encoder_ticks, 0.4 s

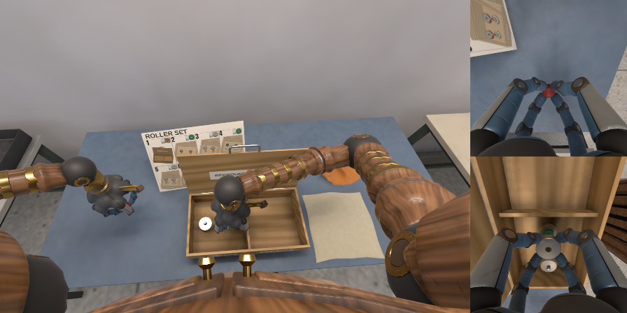R joints 33 56 -120 133 46 -95 -27, 307 -2 126, 0 -1 -100, -71 71 0, 48, tips 0 -34 178, 33 -1 179, 0 34 179, -34 0 179. L joints 83 91 -131 134 -121 61 -76, 380 401 149, 0 0 -100, -71 -71 0, 19, tips 0 19 178, 19 0 179, 0 -20 178, -20 0 178. Torso joints 494. Base. Camera 103 -1 923, 52 -4 -86, -7 -100 0
2421,2688,684,3562,2575,970,1739,48,0,-34,178,33,-1,179,0,34,179,-34,0,179,2991,3083,555,3575,674,2743,1184,19,0,19,178,19,0,179,0,-20,178,-20,0,178,494,0,0,2048

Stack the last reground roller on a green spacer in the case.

2421,2684,676,3554,2565,981,1736,33,0,-23,173,15,0,171,0,15,170,-14,2,170,2991,3083,554,3575,675,2742,1183,5,-1,3,168,-9,0,161,0,4,164,7,-1,161,494,0,0,2048
